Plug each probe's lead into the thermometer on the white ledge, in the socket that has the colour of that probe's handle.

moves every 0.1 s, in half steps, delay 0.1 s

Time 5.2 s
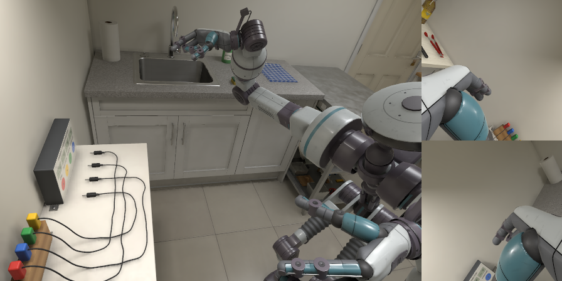C537 R486577472433536435433507574057t522502653i522606654m509555593e566643557 L548590314412521542542494591119t521514652i530370654m506370654e650670262

R431542463506514489500t500510494i502491484
R433544464506514489500t502511487i502491490
R435546464505514491500t502512481i501490495
R437546464507514491500t502509485i502490499
R439546462508514489500t501508492i501495500
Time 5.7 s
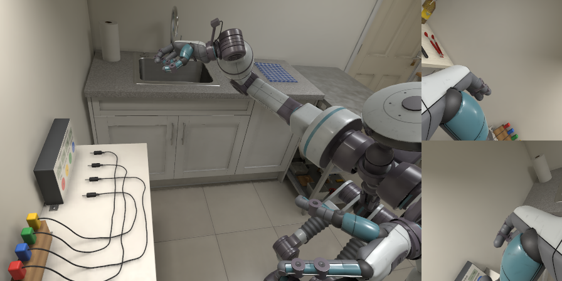C537 R467589463430546446443509582031t524520641i525589635m509555593e560628554 L548590314412521542542494591119t521514652i530370654m506370654e650670262

R443546459506514489500t500508498i501495500
R445548459506514489500t500509500i500496500
R447550460506514489500e462446458
R452550458508512489500t500502500e460450454
R454552457508512489500t500501500e461448450
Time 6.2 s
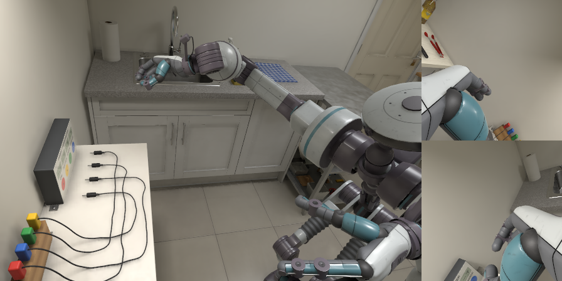C537 R452602453429556458455509589014t524533634i526580635m509555593e551611545 L548590314412521542542494591119t521514652i530370654m506370654e650670262

R458552457505514491500t500502499e464444446
R460554456505514491500t500500499e461450439
R464554454506514489500t500502499i500497499m500500499
R466556454508512489500t500501500i500500501m499500500
R471558453508512489500i500499500
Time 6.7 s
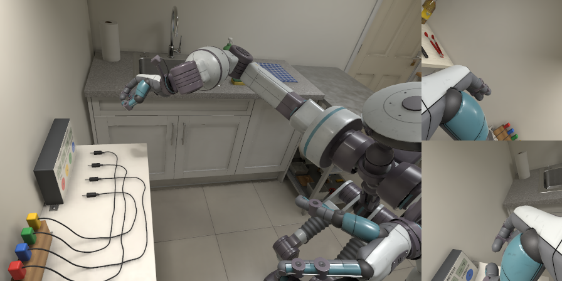C537 R440617442430565470467508594012t524534633i526579635m509555593e541598530 L548590314412521542542494591119t521514652i530370654m506370654e650670262

R473558453506514489500t500505499i500497499m500500497
R479558452506514489500t500501500i500501500m501500500
R483560451506512489500m500500501
R487560450506512489500t500499501
R491560452505512491500
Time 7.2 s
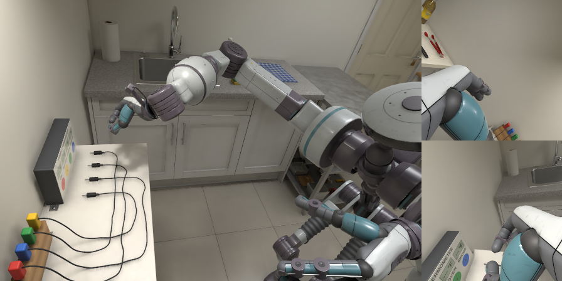C537 R434633430434573482479505598009t524537633i526578635m509555592e531591510 L548591314412521542542494591119t521514652i530370654m506370654e650670262

R496554457505512491500
R498548461505510491500
R501540468505508493500
R502536472503506494500
R501528478503506496500
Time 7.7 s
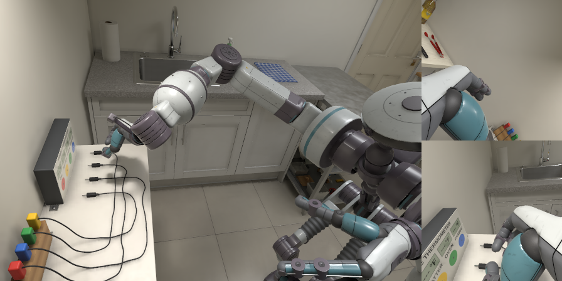C537 R433647419439579493489501599009t524537633i526579635m508555593e523590492 L548591314412521542542494591119t521514652i530370654m506370654e650670262

R502520484503504496500
R501512492
R500502498
hold
hold
